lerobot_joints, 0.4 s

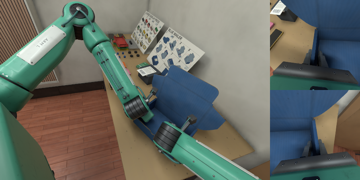R joints 95 32 -105 123 -131 94 -91, 565 -134 55, 61 -23 -75, -2 -96 28, 26. L joints 115 19 -125 121 60 -76 101, 568 98 55, 61 20 -77, -3 -96 -27, 24. Torso joints 529. Base. Camera 211 -136 573, 54 49 -68, 73 -68 8
{"right_j1.pos": 95.0, "right_j2.pos": 32.3, "right_j3.pos": -104.8, "right_j4.pos": 123.2, "right_j5.pos": -131.1, "right_j6.pos": 94.1, "right_j7.pos": -91.0, "right_grip.pos": 23, "left_j1.pos": 114.5, "left_j2.pos": 19.5, "left_j3.pos": -125.0, "left_j4.pos": 120.5, "left_j5.pos": 59.8, "left_j6.pos": -75.8, "left_j7.pos": 100.8, "left_grip.pos": 22, "t1.pos": 529.3, "forward.pos": 0.0, "left.pos": 0.0, "turn_left.pos": 0.0}

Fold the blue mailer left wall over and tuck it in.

{"right_j1.pos": 95.1, "right_j2.pos": 31.5, "right_j3.pos": -104.9, "right_j4.pos": 123.0, "right_j5.pos": -131.0, "right_j6.pos": 94.9, "right_j7.pos": -91.0, "right_grip.pos": 20, "left_j1.pos": 114.5, "left_j2.pos": 18.9, "left_j3.pos": -125.1, "left_j4.pos": 120.2, "left_j5.pos": 60.4, "left_j6.pos": -76.5, "left_j7.pos": 100.6, "left_grip.pos": 19, "t1.pos": 529.5, "forward.pos": -0.4, "left.pos": 10.2, "turn_left.pos": -0.8}
